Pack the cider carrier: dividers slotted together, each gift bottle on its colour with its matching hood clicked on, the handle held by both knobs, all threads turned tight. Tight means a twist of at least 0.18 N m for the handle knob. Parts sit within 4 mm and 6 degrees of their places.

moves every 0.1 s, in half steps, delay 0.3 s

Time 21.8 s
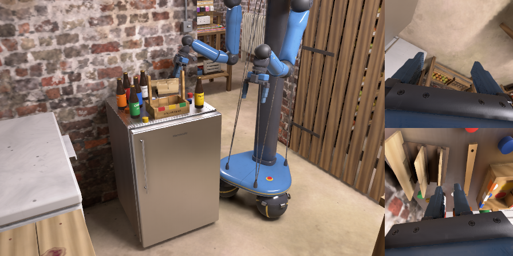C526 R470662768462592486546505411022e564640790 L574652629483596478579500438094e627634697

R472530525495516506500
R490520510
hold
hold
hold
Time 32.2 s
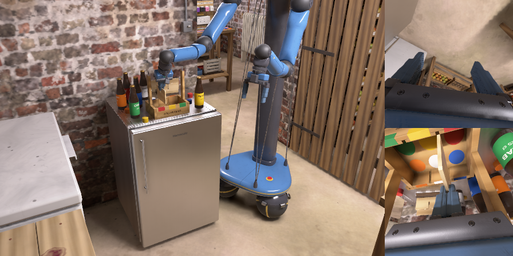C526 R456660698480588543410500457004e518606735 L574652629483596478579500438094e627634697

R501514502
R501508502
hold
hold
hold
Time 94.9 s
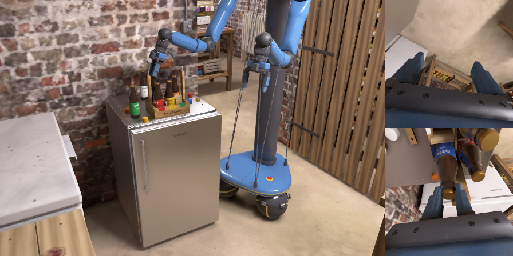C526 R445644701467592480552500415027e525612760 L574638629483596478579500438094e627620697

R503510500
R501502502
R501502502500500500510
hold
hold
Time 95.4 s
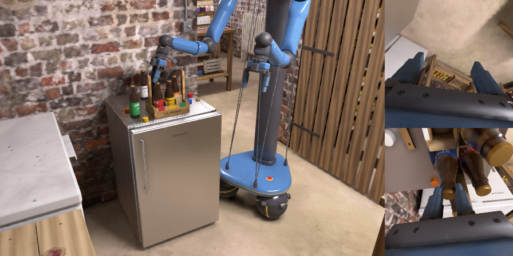C526 R445650701467592480552501415027e526613761 L574638629483596478579500438094e627620697

hold
hold
hold
R500496500
R500480500
R500460503
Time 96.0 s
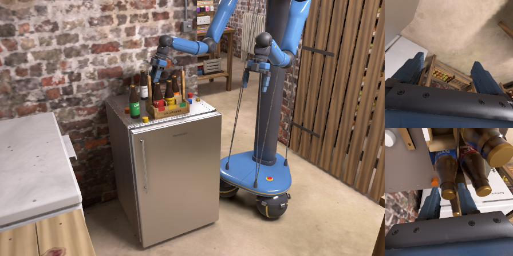C526 R445650701467592480552500415037e526613761 L574638629483596478579500438094e627620697

R495444516
R484438536500500500507
R470450564
R458464589
R453478603
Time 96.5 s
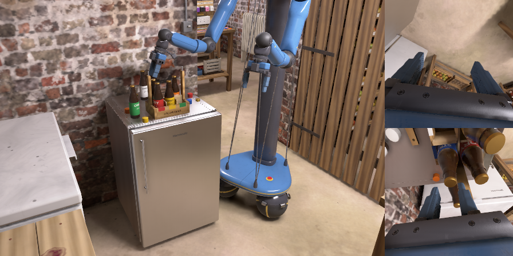C526 R444639705467592480552501415037e524612761 L574639629483596478579500438094e627620697

R454492607
R454502607500500500500
R456510603
R460522598
R463534589
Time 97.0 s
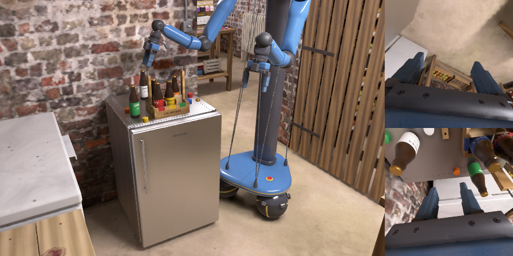C526 R433634730467592480553500415044e519612769 L574638629483596478579500438094e627620697

R472540564
R484538539498500501500
R495522516
R501506504
hold
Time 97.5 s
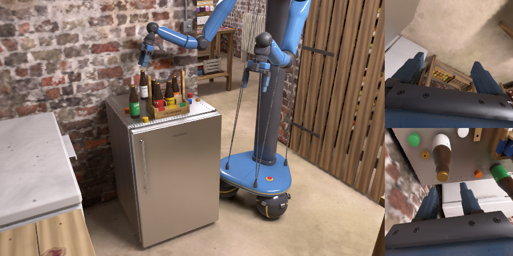C526 R423643753467592479553499415044e517613781 L574638629483596478579500438094e627620697

hold
hold
R500500500
R497502500
hold
hold
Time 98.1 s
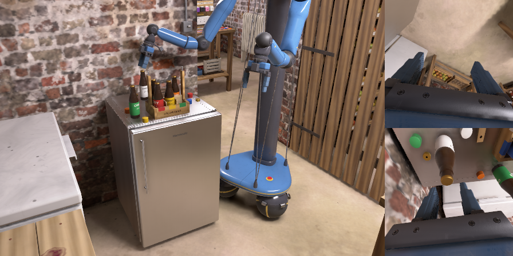C526 R423644754467592479553500415044e517613781 L574638629483596478579500438094e627620697

hold
R501516502
R501532502502500499500
R501534502
R500528500
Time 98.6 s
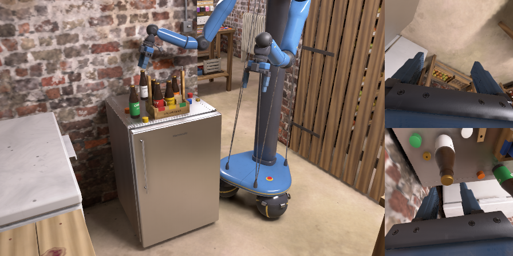C526 R422645754467592479553500415044e517613781 L574638629483596478579500438094e627620697

R501520502
R500510500
R500504500
hold
hold
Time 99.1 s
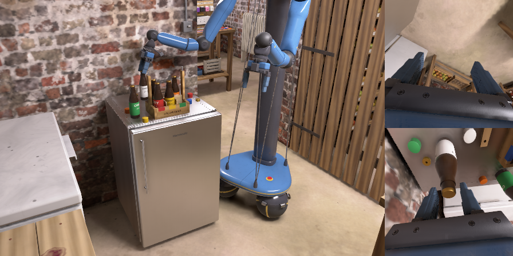C526 R422652754467592480553500415044e518614781 L574638629483596478579500438094e627620697

R500498500501502502460
R500498500501502502460
R500500500500500500460
R500500500500500500465
hold
hold
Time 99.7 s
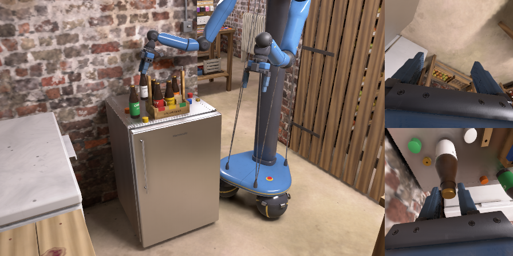C526 R422653754467592480552501415027e519614781 L574638629483596478579500438094e627620697

R500492500
R500476500
R504454495
R512436486498498501500
R526426471
R540420454500498500500
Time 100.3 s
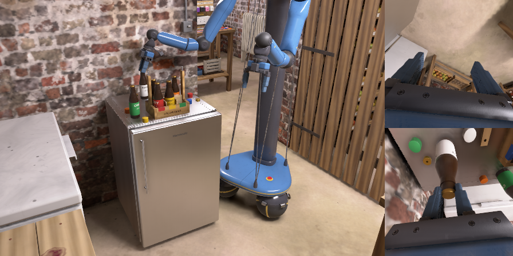C526 R422650754467592481552501415027e518614781 L574639629483596478579500438094e627620697

R552424438501496502500
R558432431501496502500 L502500499
R563442427500496500500
R565450423500496500500
R567458422501494502500
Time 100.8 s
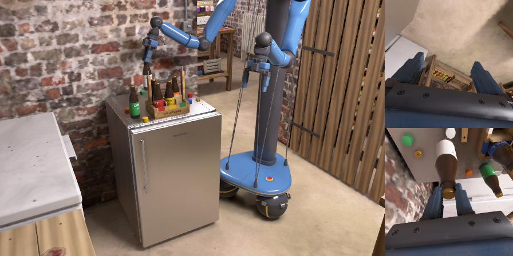C526 R434629740468593480554501416027e519613775 L574638629483596478579500438094e627620697

R567466419
R567484419498496501500
R563506423497494500500
R550524439
R530536463497498500500
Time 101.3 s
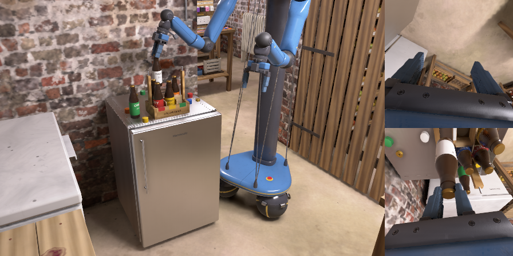C526 R452619718468592480558502418027e524613765 L574638629483596478579500438094e627620697

R514530482
hold
hold
hold
hold
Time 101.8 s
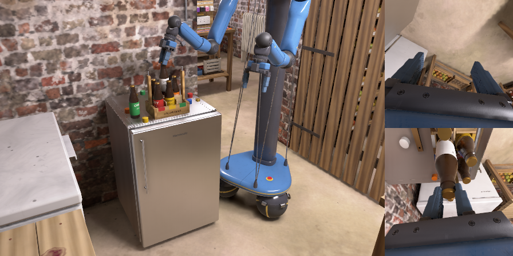C526 R459627708469592477559500420027e530616763 L574639629483596478579500438094e627620697

hold
hold
hold
hold
R504504502
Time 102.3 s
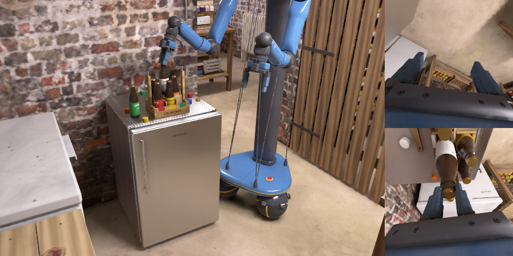C526 R459627708469592477559500420027e530616763 L574639629483596478579500438094e627620697

R504514502
R504520502
R504522502
R501512502
hold
hold
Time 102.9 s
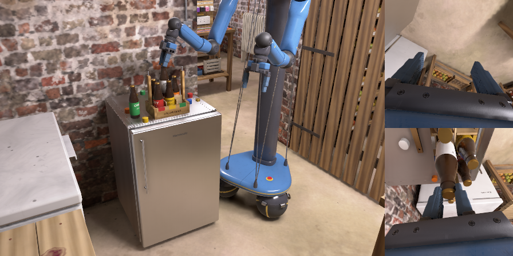C526 R459631708469592477559500420027e532617765 L574639629483596478579500438094e627620697

hold
R503518500 L489494485502500499500
R501542502 L478488469503500498500
R501554502 L468486459503500498500
R500550500 L466486456503500498500
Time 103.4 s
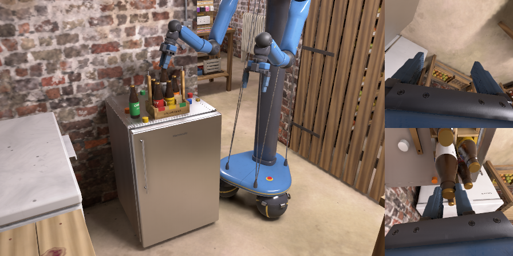C526 R459634708469592477559500420027e533618766 L573638627484596479579500438094e626619695

R501544502 L471486464503500498500
R501534502 L481488474
R502522503 L491492487
R504512502
hold
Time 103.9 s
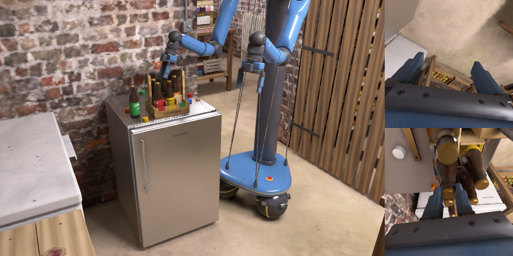C526 R459647708469592477559500420027e536620769 L565635618486597482579500438094e619613686

R501498502500500500510
hold
R500498500
hold
R501498502
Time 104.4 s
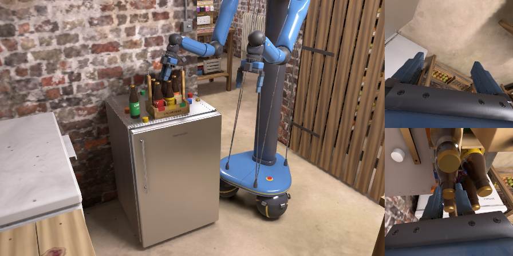C526 R459650708469592477559500420027e537620769 L565634617486597482579500438094e618612684

R501484502
R501468502
R499454508501498502500
R494448519504496502507
R485448548511496505500
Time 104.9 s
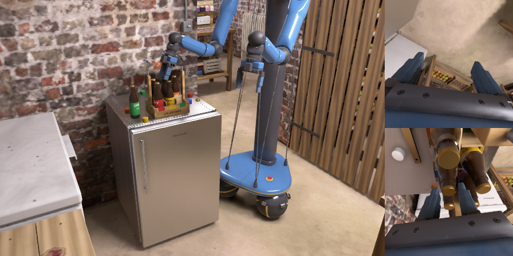C526 R459647708469592477559500420037e537620769 L565634617486597482579500438094e618612684

R477452574517492507500
R476464584519490506500
R476474584519492506500
R482484567516494505500
R488490548511494505500
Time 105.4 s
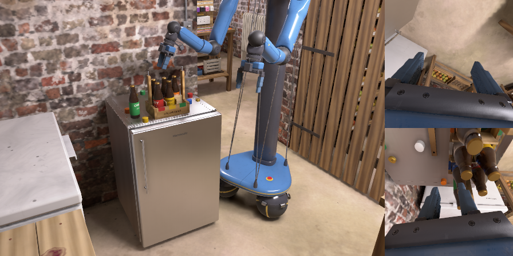C526 R455633723466593486564512424044e533619770 L565634617486597482579500438094e618612684

R493494525507498503500
R497498507
hold
hold
hold
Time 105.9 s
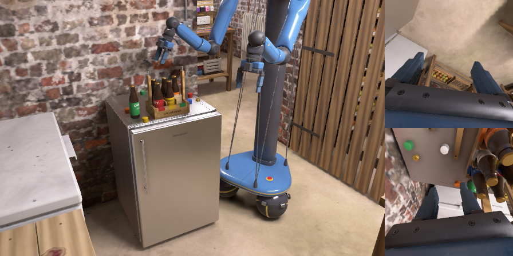C526 R452631735463593493566521428044e532619772 L565634617486597482579500438094e618612684

hold
hold
L500500500
R500500500
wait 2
B500500501
B503503507
B508508518
B513513532
